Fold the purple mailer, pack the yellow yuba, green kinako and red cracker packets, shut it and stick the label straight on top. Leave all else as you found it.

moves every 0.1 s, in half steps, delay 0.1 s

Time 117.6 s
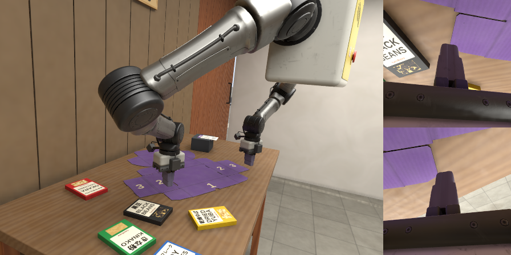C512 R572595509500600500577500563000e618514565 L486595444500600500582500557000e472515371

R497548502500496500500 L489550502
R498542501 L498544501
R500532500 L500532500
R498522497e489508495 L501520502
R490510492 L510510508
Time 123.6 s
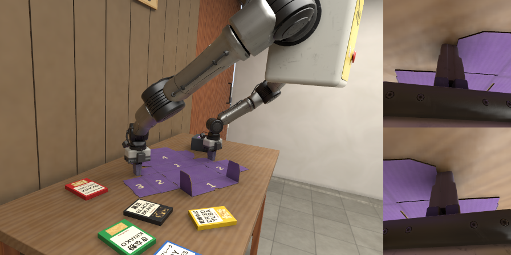C512 R535607554500600501576499565000e601513565 L451607491499600500584501555000e482520426

R493490493519500518500 L510490508524500515500e476502442
R491488489524500522500 L509488506528500517500
R490484488524504522500e516502502 L513484508530496516500
R486474490514514517500 L517476511522488507500
R482466488501518512500 L519470514511482498500
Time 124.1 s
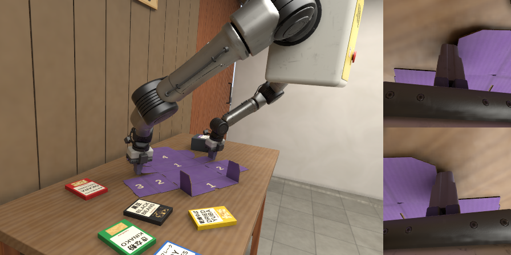C512 R535604553487597521579497562000e605513566 L452604491484597519581502558000e477521412

R473456482487510499500 L527458523495488489500
R463448474478500488500 L537448531481500482500
R448450465472494483500 L551452541476508478500
R441462458472492483500 L559464545477508479500
R440478453481494486500 L563480545481506486500
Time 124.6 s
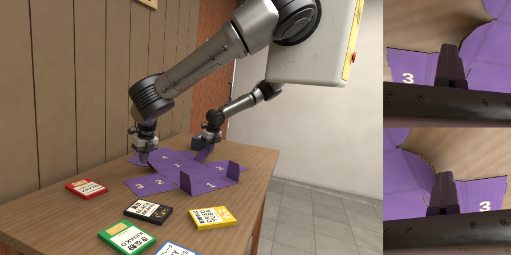C512 R527593548495600506581500559000e597510566 L459593497495600506579500561000e477517421

R445488453491498494500e436504480 L559488542490502492500
R443502454 L559504542
R445518457 L556516542
R446534459 L554534538
R451546463500500500500 L548546536e545512550
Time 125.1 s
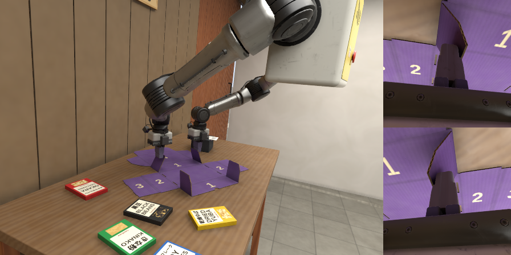C512 R512593536500600500580500560000e581514558 L475593508500600500580500560000e485519434

R462556472 L538556528
R476554482 L525552520
R491516494 L512516507
R502468499 L499468498
R507432503e515466538 L492432491
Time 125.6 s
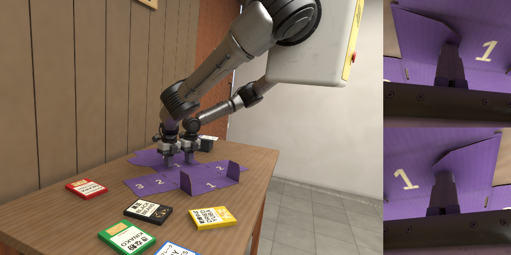C512 R505602531500600500580500560000e575518552 L482602513500600500580500560000e491521439

R511424498500498500540 L493422483500502500540
R516442492500486500500 L500438471500516500540
R518468483499472498500 L505462463500530500540
R518484476499464498500 L511480455497538499540
R518488473500462500500 L514484452499540498540e467488454
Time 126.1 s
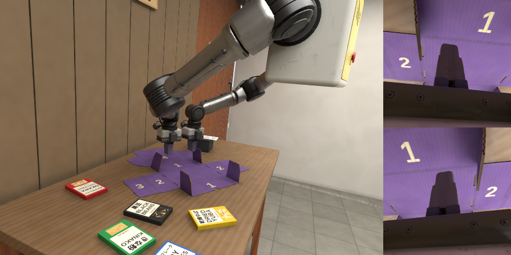C512 R509588529500600500571500570006e579511559 L482587507500600500588500548000e480517427

R519490471500460500500 L515486450500540500540
R521494470500460500500 L514488448500540500540
R518496469500460500500 L514488448500540500540
R518498469500460500500 L515488450499540498540
R515500468500460500500e491492501 L516492451499540498540
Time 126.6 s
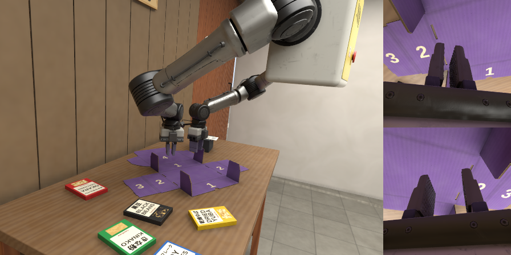C512 R513586521500600500542500591040e579510560 L485583494500600501599500514021e472514415

R513502470500460500500 L517494450500538500540
R510506472500462500500 L520494451500538500540
R506508470499462498500 L520496451498540501540
R505512471500460500500 L520496451500540500540
R501516473500460500500 L520498451499540498532
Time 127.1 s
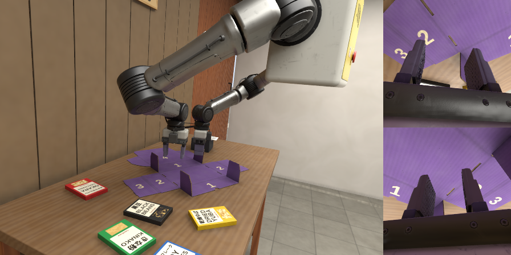C512 R516587513500600500507500600040e576509559 L490582481499600500597501477066e468512404

R500520471500460500500 L523500451499540498500e486484471
R498522472500460500500 L526502452500540500500
R497524473500460500500 L526504452500540500500
R496524472500462500500 L526506452500540500500
R494526473500462500500e471502478 L526504452500538500500
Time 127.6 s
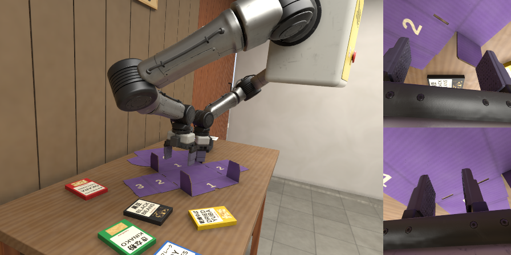C512 R516593506500600500471500596040e571511554 L497582468500600500583500444094e466509396

R494526473500460500500 L524504453500538500500
R493524476500462500500 L525504457499536498500
R496522476500466500500 L522504461499532498500
R497514485500478500500 L513502477500520500500
hold
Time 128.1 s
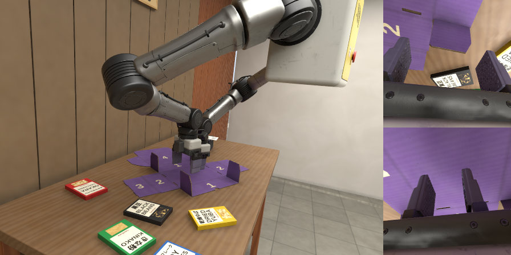C512 R515599499500600500441500581040e565512549 L503583457500600500561500421094e465507390

hold
R501500502 L501500502
hold
hold
hold
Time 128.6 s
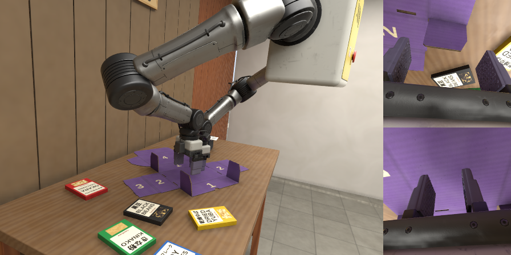C512 R514599499500600500440500580040e565513549 L503583456500600500560500420094e465507390

R502500499 L500500500
hold
hold
hold
R498520501 L500522500
R498538501 L500546500500502500500
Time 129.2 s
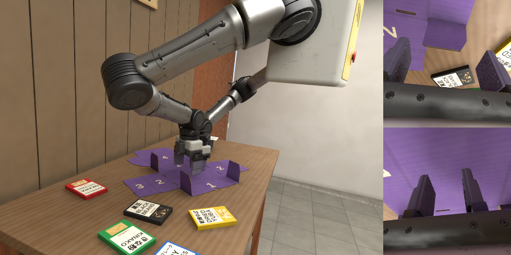C512 R515600499500600500440500580040e565513549 L503583456500600500560500420094e465508390

R502538499 L502560499
R502526499 L500560500
R499518503 L500548500
R499514503 L498532501
R499516503 L491510508
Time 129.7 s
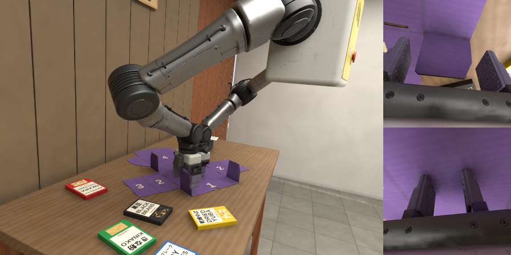C512 R515606499500600500440500580040e565516546 L503597456500600500559500420094e469514392

L486492519
L484474523
L483464521e484478515
L479462523
L475462528
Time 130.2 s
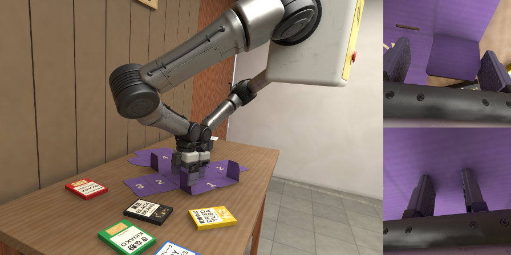C512 R515606499500600500440500580040e565516546 L500593461500600500559500420094e466511395

R502516499500500500500 L473468532
R503516498 L473474535
L469480540
L467486544
L467496544
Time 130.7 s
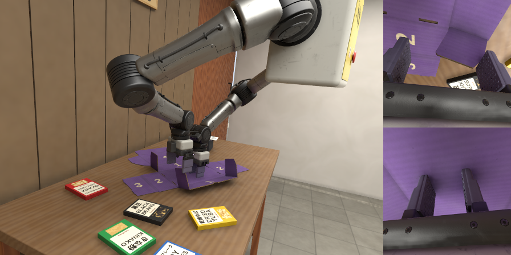C512 R514606499500600500440500580040e565516546 L494586468501600499559498420094e465507399

L467504544
L467512541
R503510498 L469520540
R503482498 L471528536
R505446497e497468524 L477532530
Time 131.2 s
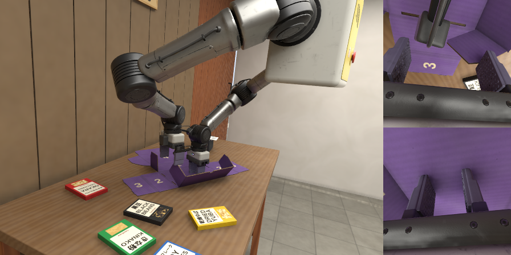C512 R514606499500600500440500580040e565517546 L486584479501600498559498420094e465506407

R505408497e494448538 L488528518
R506394494
R517412479
R530440461 L504516492
R543476442
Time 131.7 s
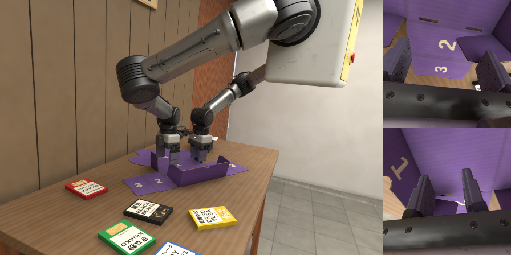C512 R516585497500600500440500580040e565506554 L482587484501600499559498420093e467507412

R550504434
R541542449
R523568473500500500460e501536473
R509574489
R505584497 L501514494
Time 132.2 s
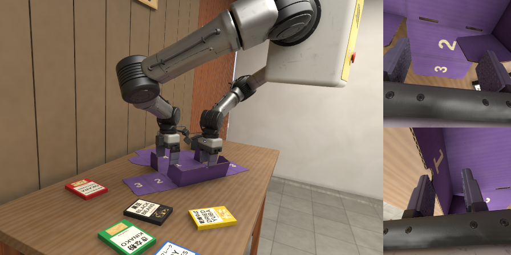C512 R525588486500600500440501580040e564511550 L483586484502600498559498420094e467506412

R499502496500500500510 L501500494500500500500
R496500501502500503509
hold
hold
hold
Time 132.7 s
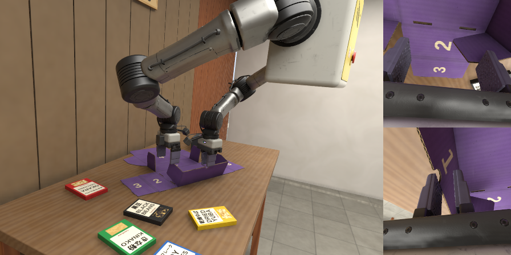C512 R524588485501600499440502580025e564512550 L483586483502600497559496420094e466506412

hold
R502508499501496502491
R502520499502494503500
R502534499501494502508
R500542500
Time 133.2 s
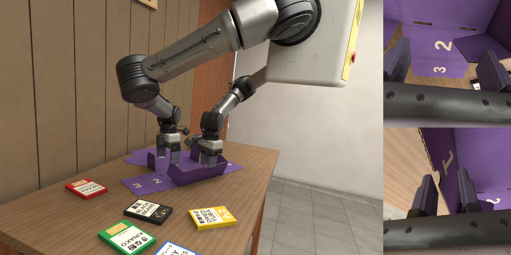C512 R525591485499600500438499579031e564513548 L483586483502600498559497419094e466506412

R502544499500500500500
R500542500500500500469 L500504500
R500536500 L497492502
R501528502 L489480509
R500516500 L471482529502498503500
